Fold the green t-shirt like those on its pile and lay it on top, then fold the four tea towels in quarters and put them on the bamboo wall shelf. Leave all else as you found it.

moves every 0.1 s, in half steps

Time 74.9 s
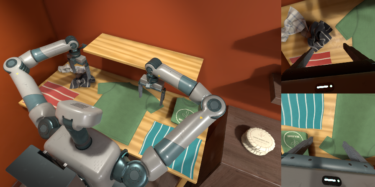C547 R520705427500600500412500547128e582650370 L397713493500600500588500453128e328659446

R500498497 L500498497
B496501501
B486503502
B472507504
B459510507
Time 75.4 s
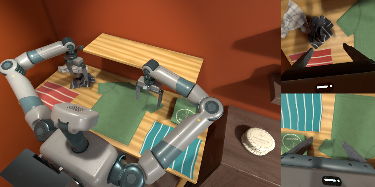C547 R514705422500600499411500546128e578650366 L391713486500600500589500454128e323659440

B449512509
B443513510
B441514509
B443513509
B449511509
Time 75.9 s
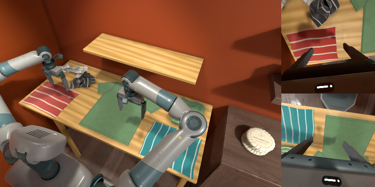C547 R490705400500600500410500543128e557650348 L364713460500600500590500457128e299659413

B458509508
B469507505
B483504503
hold
hold
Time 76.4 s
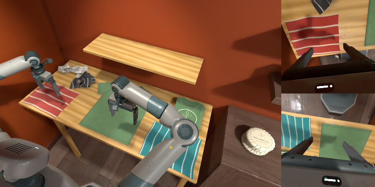C547 R481705392500600500409500541128e547650339 L355713450500600500591500459128e288659400

hold
hold
hold
hold
hold
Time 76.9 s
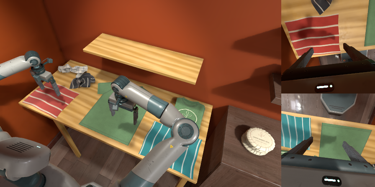C547 R482705392500600500409500541128e547650339 L355713451500600500591500459128e288659400

hold
R500502494500500500460 L520498503501502499460
R502506490500500500460 L542496510506504497460
R503512486500500500460 L573496519509506495460
R505518485500500500460 L598496525513506493500
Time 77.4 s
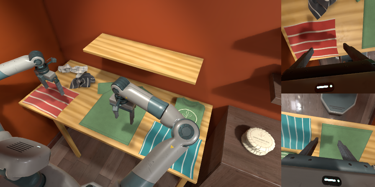C547 R482706391500600500409500541084e547651339 L361713453501600502590500457128e292657402

R503520483501500501460 L612498529514508492500
R502520482501500501485 L617500530516508491460e567472539
R502520482 L617500527516510491460e568474537
R502520482 L618498526517510489469e570476536
R503522483 L618498523517510489500e571480535
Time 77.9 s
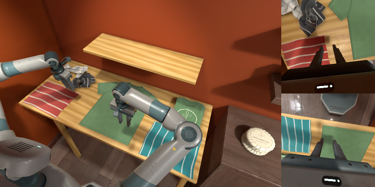C547 R482711388500600500409500541040e550653337 L385713459507599512587500451040e306651411

R503522483 L620500522516510488500e573484533
R503522483 L620500519516508488500
R503520483 L620500516514508489500
R502520484 L620500513516510491500
R502520484 L621500512516510491500
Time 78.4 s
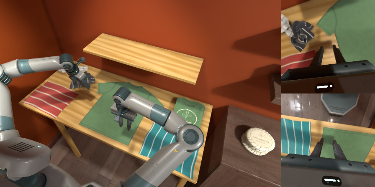C547 R483715385500600500409500542040e552656336 L411714464515596522584499446040e322648417

R503522486 L620502508516510491500e581492525
R503522486 L620502505514510489500e584490522
R502522487 L620502499513510490500
R499522487 L620502496513510490500
R500522489 L619504492512510492500
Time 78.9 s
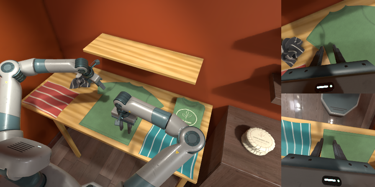C547 R483721382500600500409500542040e554658335 L437715466523592530580500439040e340646422

R499522490 L619504489512510492500e590502514
R500522492 L618506485510512493500e593502511
R499522490500498500500 L616508484507512493500e596504508
R499520490 L615510482506512495500
R500520492 L615514482504510496500
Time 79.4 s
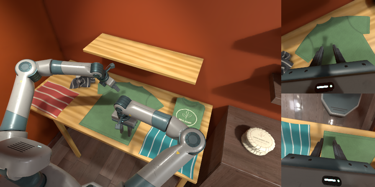C547 R483726380500600500409500541040e555661335 L465717463530589534574500432040e359646425

R499520493 L615518479504510496500
R499520493 L614520478504510496500e600524499
R497520491 L612524476504512496500e599524494
R499520493 L611524475503512497500e601526490
R499518493 L610526473502510496500e602532489
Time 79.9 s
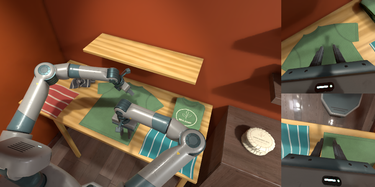C547 R484731379500600500409500541040e556664335 L490722459534588533568501427040e381651424

R500518494 L610528471500510497500e601538484
R499518493 L608530469502510496500e601542482
R497518494 L608530469503510497500e601544476
R497518494 L606532466503510497500e600544472
R497518497 L606532463501510499500e601546465
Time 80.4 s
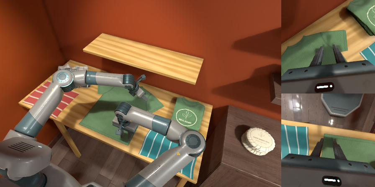C547 R484735378500600500409500541040e556667335 L512728453537588531563500422040e403658420

R497518497 L603534460501510499500e599552462
R497516497 L600532460502510496500e593548459
R497514497 L584528464502508496500
R499510499 L563522471502506496500
R499506499 L536512483503504497500
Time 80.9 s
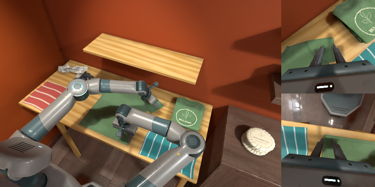C547 R484739378500600500409500541040e556669335 L533736445540587528558500418040e421667412

L514504492
hold
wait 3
R496498498 L496496498
R494496497 L496494498
hold
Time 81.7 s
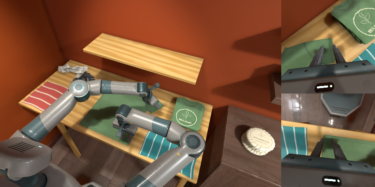C547 R484739378500600500409500541040e557669335 L534736445541586529557500418040e422668411

R496496498 L496496498
hold
hold
R497502500 L496504498
R494512500 L494516500
R494520500 L494526503
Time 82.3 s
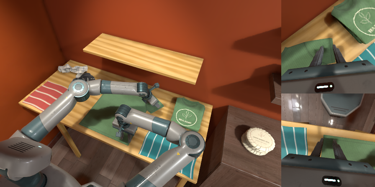C547 R483739378500600500409500541040e556669335 L534737445541586529557500418040e422668411

R494522500 L496528501
R497518500 L497520500
R497512500 L497512497
R499508499 L497508497
R497506500 L496508498
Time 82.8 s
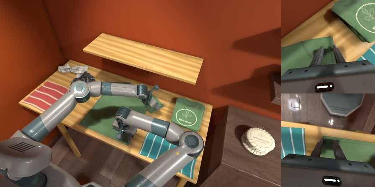C547 R483743378500600500409500541040e556672336 L533742445541586529557500418040e422671412

R497504500 L497508500
R497504500 L497506500
R499504499 L497506500
R499506499
R499506499
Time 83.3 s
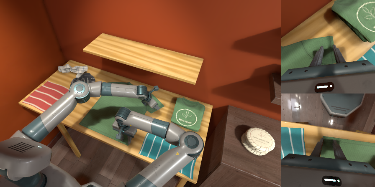C547 R483744378500600500409499541040e556673336 L533743445541586529557500418040e422672412

hold
hold
hold
R499504499499500499490 L497506500499500501490
R499504499499500499490 L497504500499500501490
R499504499499500499490 L497504497499500501490
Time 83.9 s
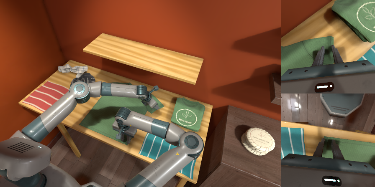C547 R483744378499600500409499541030e557673336 L533743445541586529557500418030e422672412

R499502499499500499490 L497504497501500501490
R500502500499500499490 L497504497501500501490
R500504500499500499490 L499504499500500500490
R499504499500500500494 L497504500500500500494
R499504499500500500494 L497504500500500500494
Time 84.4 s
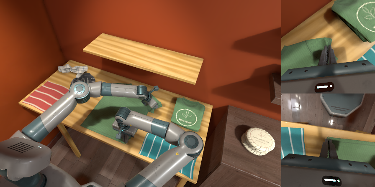C547 R483744378500600500409500541004e556673337 L533743445541586529557500418004e422672412

R499502499
hold
R499504499
R499504499499500499490
hold
hold
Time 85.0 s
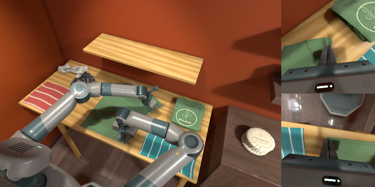C547 R483744378499600500409500541004e556673337 L533743445542586529557500418004e422672412

hold
R499502499
hold
R499504499
hold
hold
hold
R499502499
hold
R499504499
hold
hold
hold
hold
hold
hold
R499502499
hold
R499504499
hold
hold
hold
hold
hold
hold
R499502499
hold
R499504499
hold
hold
hold
hold
L497506500
hold
L497504500
hold
hold
R499502499
hold
R499504499
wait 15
R499498499500500497500 L496490498499498501500
R497492500499500496500 L493476501497496500500
R494482500499500493500 L487452504496494498500
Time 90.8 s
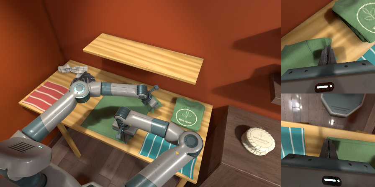C547 R483744378500600500409501541004e556673337 L533742445541587529558500418004e422671412

R490472501496500490500 L479434506494490497500
R486468502496500487500 L469426510493486496500
R484468504495500486500 L460428516492482494500
R481472507493500484500 L454438519490478493500e460464516
R480476508492502483500 L448446521488472490500e454464519
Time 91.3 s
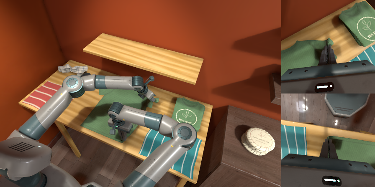C547 R480738379510599496409511541004e550666343 L526727448541587529568492427004e415663414

R479482506491500481500 L444456522486470488500e448468521
R477484508492500480500 L441462525485468487500
R477488508492500480500 L440470524485468487500
R479488509492500480500 L441474525486468485500
R477490508491500481500e441474542 L443480524485470484500
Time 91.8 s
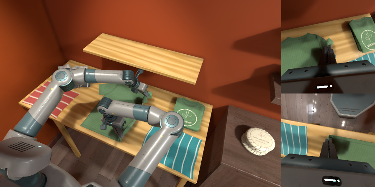C547 R476735381524596489412527540004e538661354 L514720454543585530581478446004e402657419

R479492506491500481500e440468538 L444486522485470484500
R479496506492500480500e434466538 L446494521484470483500
R480498508492500480500e432468536 L446500521484472483500
R480502508492500480500e430472536 L444508522482474481500
R480504508492500480500e425472535 L443514524481474480500
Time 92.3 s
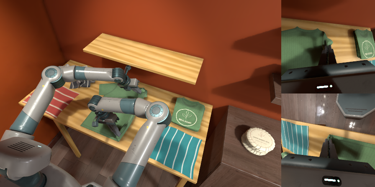C547 R472735383537592484417540538004e523653362 L503719458547583529586463466004e388656425

R479506506491500479500e421472533 L441522525482476478500
R479506509491500479500e417480534 L441528525481476477500
R480508508489500477500e413482533 L443532524481480474500
R481510507491500476500e406482531 L447534523481482474500
R483512505489500474500e403490531 L450540520481486471500
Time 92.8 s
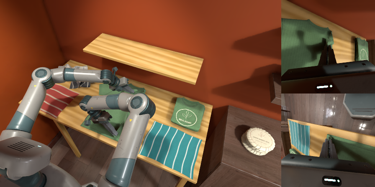C547 R467737385553582476426558534004e505648369 L490727465558577526581442489004e370663430

R483512505488498473500e399496530 L454544519481490471500
R487514504487500471500e396500527 L457552516480496470500e422576516
R490514504488500473500e403510526 L464556515482498470500
R493512501491500476500 L474550511487500474500
R494510500493500481500 L483540505489500480500
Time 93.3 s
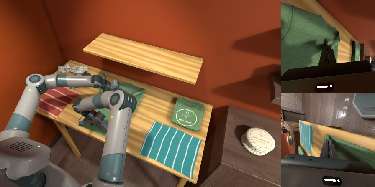C547 R464740386568567470439574528004e484648374 L482738468573566519567426499004e353678432

R499506499495498489500 L493522501493500487500
hold
hold
L502498496
hold
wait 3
